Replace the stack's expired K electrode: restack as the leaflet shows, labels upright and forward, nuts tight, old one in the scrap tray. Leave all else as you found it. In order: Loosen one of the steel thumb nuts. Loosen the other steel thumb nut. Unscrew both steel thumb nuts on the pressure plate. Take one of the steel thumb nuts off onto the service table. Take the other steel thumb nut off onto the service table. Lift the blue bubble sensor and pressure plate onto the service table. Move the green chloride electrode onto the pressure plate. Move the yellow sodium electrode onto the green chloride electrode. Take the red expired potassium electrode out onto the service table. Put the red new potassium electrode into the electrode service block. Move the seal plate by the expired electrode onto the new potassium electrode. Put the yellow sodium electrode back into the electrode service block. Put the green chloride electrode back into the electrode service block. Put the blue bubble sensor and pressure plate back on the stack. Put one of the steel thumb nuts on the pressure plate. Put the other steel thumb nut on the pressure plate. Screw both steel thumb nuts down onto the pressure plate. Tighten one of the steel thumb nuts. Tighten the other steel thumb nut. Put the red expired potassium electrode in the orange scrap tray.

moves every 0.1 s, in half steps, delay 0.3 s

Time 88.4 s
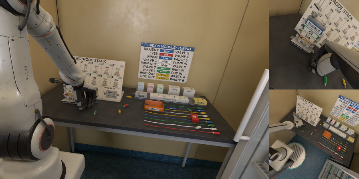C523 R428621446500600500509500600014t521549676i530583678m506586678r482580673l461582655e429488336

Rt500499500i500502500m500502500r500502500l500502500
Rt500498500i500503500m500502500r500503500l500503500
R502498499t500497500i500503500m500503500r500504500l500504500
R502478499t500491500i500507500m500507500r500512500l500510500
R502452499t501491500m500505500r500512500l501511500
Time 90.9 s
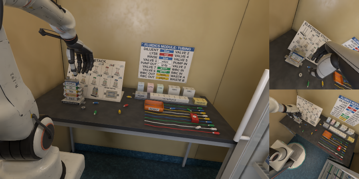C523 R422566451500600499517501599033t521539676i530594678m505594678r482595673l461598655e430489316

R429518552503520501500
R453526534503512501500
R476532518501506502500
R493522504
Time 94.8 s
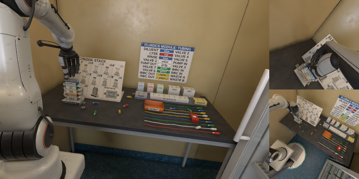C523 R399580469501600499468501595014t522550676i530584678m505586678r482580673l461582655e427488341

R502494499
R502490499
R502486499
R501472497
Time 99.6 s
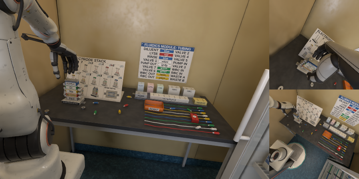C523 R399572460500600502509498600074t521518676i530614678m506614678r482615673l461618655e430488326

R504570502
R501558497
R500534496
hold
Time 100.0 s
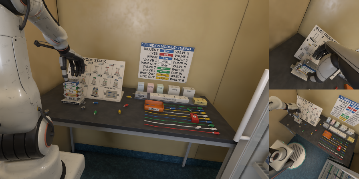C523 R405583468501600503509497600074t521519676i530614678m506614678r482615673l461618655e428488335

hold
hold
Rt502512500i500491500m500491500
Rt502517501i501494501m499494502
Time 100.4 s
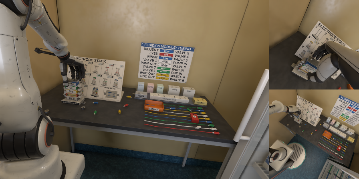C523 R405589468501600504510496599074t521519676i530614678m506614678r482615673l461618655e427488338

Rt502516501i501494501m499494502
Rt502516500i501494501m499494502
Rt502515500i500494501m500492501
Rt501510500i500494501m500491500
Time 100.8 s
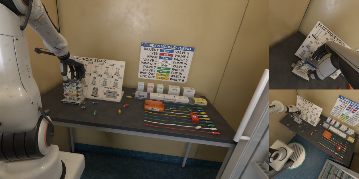C523 R405589468501600504510496599055t523532677i531608678m505608679r482615673l461618655e427488338

Rt501507499i499494500m501490499
Rt501511497i499494500m501490498
Rt500512497i499494500m501491498
Rt499514496
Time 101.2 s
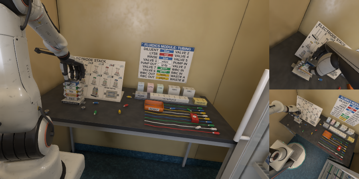C523 R405589468501600504510496599036t524544678i531602680m505601681r482615673l461618655e427488338

Rt498516496i500493500
Rt497517496i500492500
Rt497519495
R502496499
R502492499
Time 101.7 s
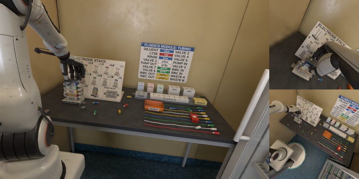C523 R405589468501600504510496599035t525545678i531601681m505600681r482615673l461618655e427488337

R502486499
R502474499
R502456499
R502438496
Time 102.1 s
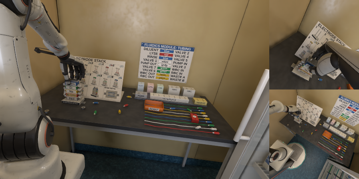C523 R405588468501600504510496599035t523545678i531601682m505601682r482615673l461618655e427488337

R501428490
R499436477
R497476450t496504498
R493520426502500499500t496506498
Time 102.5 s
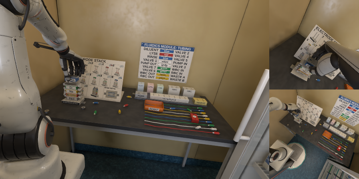C523 R405580468501600504510496599035t523545678i531601682m505601682r482615673l461618655e428488334

R492554417t496507497
R492568417t498512497
R493580426t499516496
R495586439t500521495i500495500
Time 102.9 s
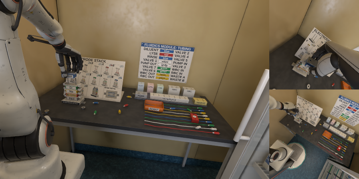C523 R404574458501600505510495599036t520542678i531598681m505600682r482615673l461618655e430488324

R496598453
R497602466
R500598481
R500590488
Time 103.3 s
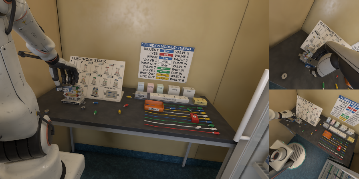C523 R403591443502600506510494599035t519543677i531598682m505601682r482615673l461618655e434489315

R500570493
R501544497
R502522499
hold
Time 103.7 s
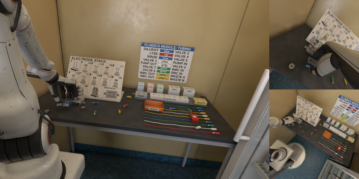C523 R402612438502600505510495599035t519545677i531600682m505602682r482615673l461618655e431488323

hold
hold
hold
R500502500
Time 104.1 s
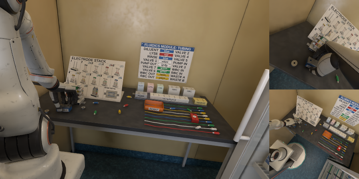C523 R402619437502600505510495599035t519545677i531600682m505602682r482615673l461618655e430488328

R502506499
R502506499
R502506499
R502508499
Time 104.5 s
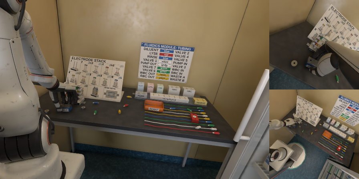C523 R402619437502600505510495599035t519545677i531600682m505602682r482615673l461618655e430488328

R502498499t499508498
Rt500511497
Rt500513497
Rt501516496
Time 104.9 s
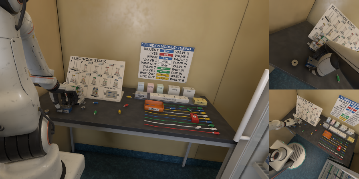C523 R402620437501600506510494599035t519545677i531600682m505602682r482615673l461618655e429488329

Rt501518496
Rt501520495
Rt499505499i500494499m500491498
Rt500502500i500497500m500496499
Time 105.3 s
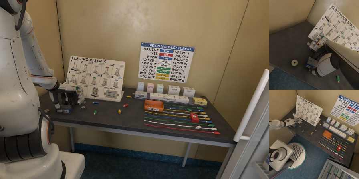C523 R402620437502600505510494599035t519543678i531599682m505601682r482615673l461618655e429488329

Rt500499500i499500500m501500500
Ri500502500m500502500r500501500l500501500
Rt500500499i500503500m500503500r500502500l500502500
Rt500499499i500503499r500503500l500503500
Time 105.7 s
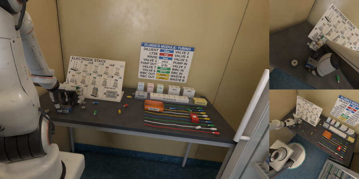C523 R402620437502600505510495599036t519542678i531598682m505601682r482615673l461618655e429488329

R502496499t500497499i500504499m500504499r500505500l500504500
R500476500t501492500i499505498m500504498r500509500l501507500
R501450502t502488500i499506497m500507497r500513500l501508499
R501426502t502485499i499508497m500509497r500516500l501509497
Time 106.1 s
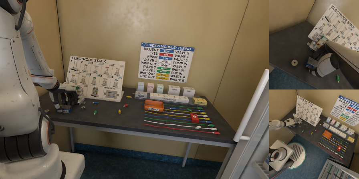C523 R402620437502600505510494599040t519541678i531601682m505604682r482617673l461620655e429488329

R503410501500500500500t501484499i500510498m501512498r500515500l499514494
R501402509t500490499m501507499l499510496
R503400519t500495500i500503500m500501500r500503500l500503499
R504404536m500497500r500498500l500498501
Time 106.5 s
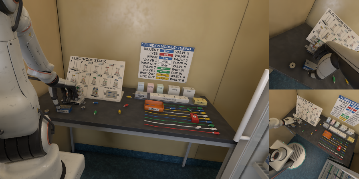C523 R402610438502600506510494599060t521528677i530608679m505612679r482632673l461630654e432488321

R506412551m500496500r500497500l500497501
R508422566m500498500r500496500l500498501
R509430577r500496500l500499500
R510452583r500496500l499500500
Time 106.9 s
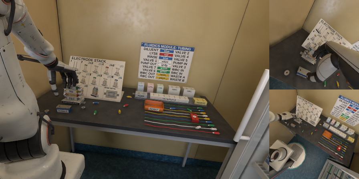C523 R402589442501600506510494599077t521518676i530615678m506617678r482640673l461638650e434489313

R512474590500500500500r500496500l500498501
R511514569r500496500l500497502
R506554536r500495500l500496502
R504572510503500501500i500499500r500495500l500496501
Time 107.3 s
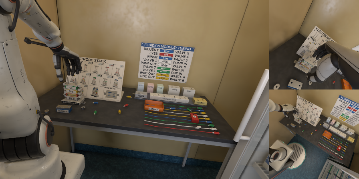C523 R404575458501600504510495599076t521518677i530615678m506615678r482635673l461635652e430488324

R502572499r500495500l500496501
R502566496r500496500l500498501
R501558494r500496500l498504499
R502538496r500496500l499503499
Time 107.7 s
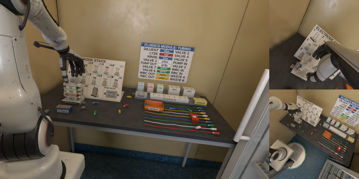C523 R405583468501600503509497600076t521518677i530615678m506615678r482629673l461629654e428488336

R501514497r500496500l500497500
Rr500496500l500494500
Rr500496500l499498500
Rt501503500i500497500m500496500r500496500l499499500
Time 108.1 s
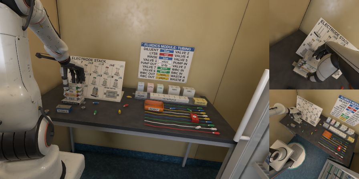C523 R405595468501600504509496599075t521518677i530614678m506615678r482624673l461627655e427488340

Rt503520500i501494501m499494502l500499500
Rt502519501i501494501m499494502
Rt502518500i501494501m499494502
Rt502515499i500494501m500493501
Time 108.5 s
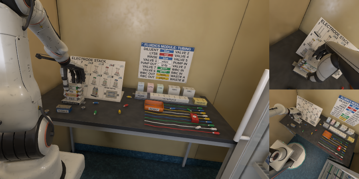C523 R405596468501600504509496599074t521519677i530614678m506614678r482619673l460622655e427488340

Rt501511500i500494501m500492501
Ri500493501m501491500
Rt500508499i500492500m501490499
Rt500511497i499491499m501489498
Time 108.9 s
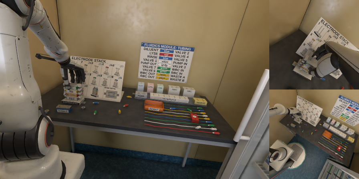C523 R405596468501600504509496599042t524542677i531605680m505605680r482617673l460621655e427488340

Rt499510497i499490499
Rt498510497
Rt497512497
Rt497514497
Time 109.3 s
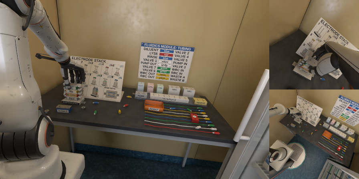C523 R405595468501600504509496599035t525544678i531601681m505601682r482617673l460621655e427488340

hold
R501498497
R502494499
R502486499
R501478497
R501462497
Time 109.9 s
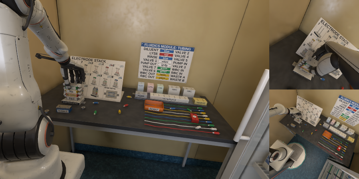C523 R405595468501600504510496599035t523544678i531600681m505600682r482617673l460621655e427488340

R503444498
R503428498
R501422497
R500428486
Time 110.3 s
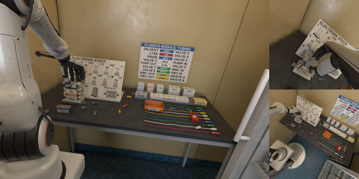C523 R405591468501600504510496599035t523544678i531600681m505600682r482617673l460621655e427488338

R499442468
R496476441
R495520421502500499500
R495554413
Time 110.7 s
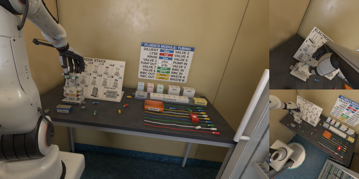C523 R405576467501600504510496599035t523544678i531600681m505600682r482617673l460621655e428488333

R493570414
R493582426
R495592439498500501500
R498596459
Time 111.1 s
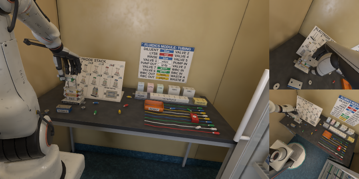C523 R404578452502600506510494599035t522544678i531600681m505600682r482617673l460621655e432488319

R499596477
R499580487
R498556494
R499528498
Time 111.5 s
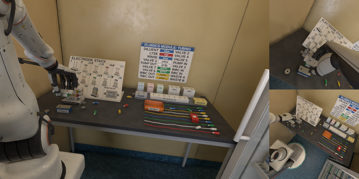C523 R403597439501600507510493599035t522544678i531600681m505600682r482617673l460621655e434489314

hold
hold
hold
R503500501
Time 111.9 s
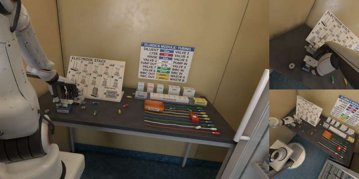C523 R402610437501600506510494599035t522544678i531600681m505600682r482617673l460621655e432488321

R503504501
R502508499
R502508499
R502508499
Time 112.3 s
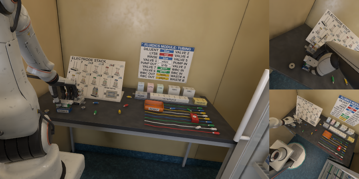C523 R402611437501600506510494599035t522544678i531600681m505600682r482617673l460621655e432488321

R502506499
R502498499
hold
hold
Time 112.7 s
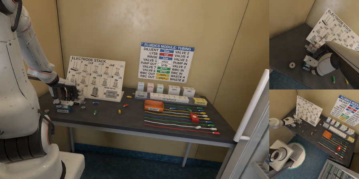C523 R402612437501600506510494599035t522544678i531600681m505600682r482617673l460621655e432488322

hold
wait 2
Rt498505499i500493499m501492498
R500500500500498500500t499502499i500497499m500496499
Rt500501500i500501500m500501500
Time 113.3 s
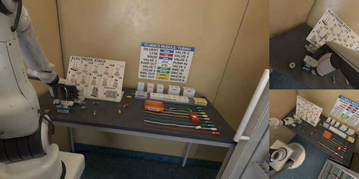C523 R403612437501600506510494599035t522544678i531600681m505600682r482617673l460621655e432488322

R502500499t501501500i500503500m500502500r500501500l500501500
R502498499t501500500i500503500m500502500r500502500l500502500
R502490499t500499500i500503500m500502500r500503500l500503500
R502468499t500496500i500504500m500504500r500505500l500504500
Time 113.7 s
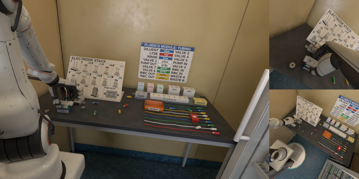C523 R402612437501600506509494599038t521541678i531600681m505601682r482617673l460621655e432488322

R501442502503502501500t500492499i499503499m500504498r500509500l501505499
R503418508t500488499i499504498m500506497r500513500l501508497
R502404515t500486499i499507498m500509497r500516500l500514495
R503402531497498499500t500485499i500510498m500512498r500515500l499516493
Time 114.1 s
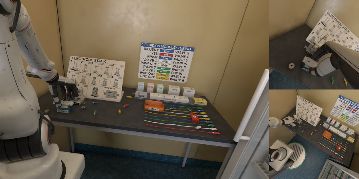C523 R403608437501600506509494599045t522539679i531604681m505605682r482622673l460626655e432488320

R505408549m500507499l499510496
R507420564m500501499r500502500l500502499
R509430577m500497500r500498500
R511446588498500501500i500499500r500496500l500498501
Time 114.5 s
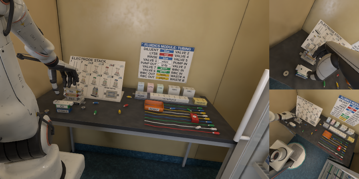C523 R403588442501600507509493599072t522521677i530613678m505617678r482642673l460642648e435490312

R509468589i500499500r500496500l499500500
R508512568r500496500l500499500
R506556543502500499500r500496500l500499501
R505574518r500496500l500499500
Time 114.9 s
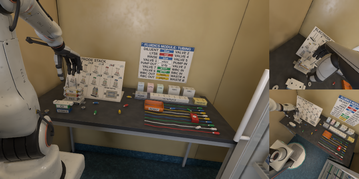C523 R404574460500600504509496600075t522518677i530615678m505615678r482640673l461639650e431488323

R502572503r500496500l499500500
R501568494r500495500l500498501
R501568494r500495500l500496502
R500564496r500496500
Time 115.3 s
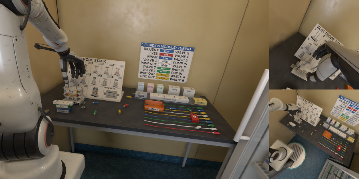C523 R405586468501600503509497600075t522518677i530614678m505614678r482635673l461636651e428488337

R501554497r500496500l500496501
R501532497r500496500l500497501
Rr500496500l500497501
Rr500496500l500497501
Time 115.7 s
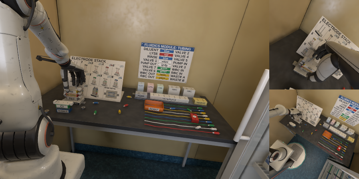C523 R405600468501600504509496600075t522518677i530614678m505614678r482629673l461632653e426489342

Rr500495500l500496501
Rt501508500i500491500m500490500
Rt501520500i502494501m499494502
Rt501519500i501494501m499494502
